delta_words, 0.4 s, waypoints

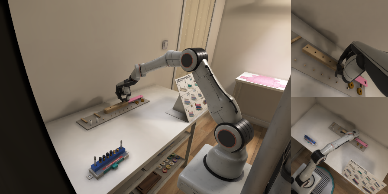R -130 553 1146, 0 100 0, -77 0 64, 0, tips 24 52 155, 26 78 157, 9 63 90, -14 59 81, -31 58 73. Base. Camera 1406, 3 41 91, 100 -7 0

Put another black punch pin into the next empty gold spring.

R up 30 near 3t501510496i502491495m500501499r500503498l500501499 B500500500
